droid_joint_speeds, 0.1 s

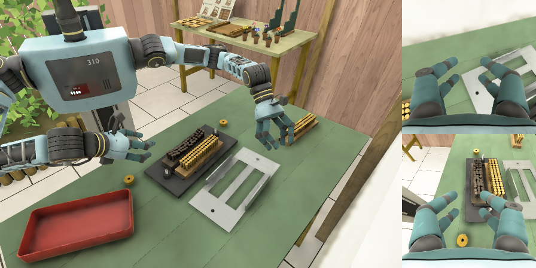R joints 66 18 -65 92 110 -73 36, 384 116 128, -39 71 -59, 88 48 0, 38, tips 19 -27 131, 19 27 131, -19 27 131, -19 -27 131. L joints -31 71 39 108 70 -55 102, 513 505 104, 72 2 -69, 7 -100 5, 38, tips 19 27 131, 19 -27 131, -19 -26 131, -19 26 131. Torso joints 643. Base. Camera 916 107 582, -72 26 -64, 36 93 -3

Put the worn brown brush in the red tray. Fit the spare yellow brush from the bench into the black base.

[-0.02, -0.14, -0.03, -0.03, -0.08, 0.11, 0.01, 0.67, 0.000, 0.000, 0.000, 0.000, 0.000, 0.000, 0.000, 0.000, 0.000, 0.000, 0.000, 0.000, 0.01, 0.03, -0.04, 0.13, -0.71, -0.30, 0.99, 0.66, 0.000, 0.000, 0.000, 0.000, 0.000, 0.000, 0.000, 0.000, 0.000, 0.000, 0.000, 0.000, 0.000, 0.000, 0.000, 0.00]
